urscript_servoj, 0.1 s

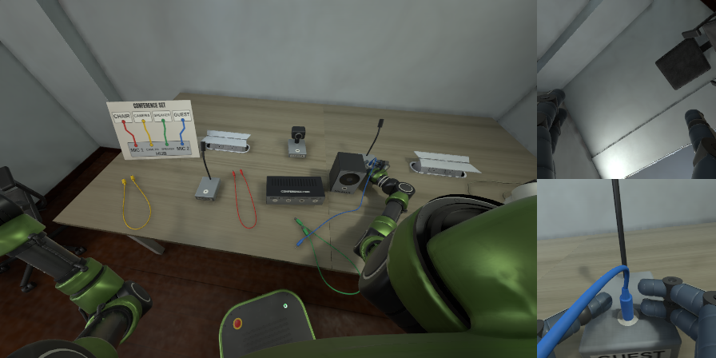R joints 59 27 60 84 -73 5, 588 -724 806, 88 -44 -17, -45 -89 0, 26, tips 0 -22 129, 12 21 130, -12 21 131. L joints 35 26 123 -27 -87 -36, 570 628 1126, 82 57 4, -39 60 -70, 126, tips 0 75 145, 12 -74 147, -12 -74 147. Torso joints 475. Base. Camera 106 -22 1476, 60 -18 -78, -28 -96 0
servoj([1.0359, 0.4710, 1.0438, 1.4577, -1.2741, 0.0882]) # right
rq_move(202) # right
set_thumb([0.000, -0.022, 0.129]) # right
set_index([0.012, 0.021, 0.130]) # right
set_middle([-0.012, 0.021, 0.131]) # right
servoj([0.6182, 0.4478, 2.1416, -0.4710, -1.5175, -0.6353]) # left
rq_move(0) # left
set_thumb([0.000, 0.075, 0.145]) # left
set_index([0.012, -0.074, 0.147]) # left
set_middle([-0.012, -0.074, 0.147]) # left
set_torso([0.475])
set_base([0.000, 0.000, 0.0000])

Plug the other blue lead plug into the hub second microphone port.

servoj([1.0387, 0.4636, 1.0569, 1.4558, -1.2776, 0.0939]) # right
rq_move(200) # right
set_thumb([0.000, -0.022, 0.130]) # right
set_middle([-0.012, 0.022, 0.131]) # right
set_base([0.000, 0.000, -0.0001])
